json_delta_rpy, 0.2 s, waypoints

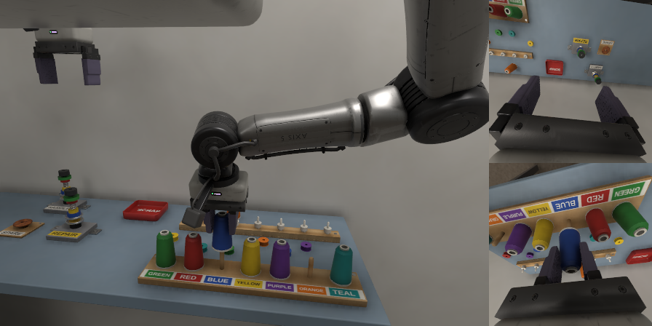R 334 -48 116, 25 2 -97, -8 100 0, 32. L 405 302 368, 0 0 -100, 0 100 0, 94. Base. Camera -161 -188 378, 94 19 -27, 20 -98 2

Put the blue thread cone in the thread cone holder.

{"right": {"position": {"x": 0.5, "y": 1.0, "z": -6.9}, "rotation": {"roll": 0.1, "pitch": 0.0, "yaw": 0.0}, "grip": 0.29}, "base": {"forward": 0.1, "left": 0.1, "turn_left": 0.0}}
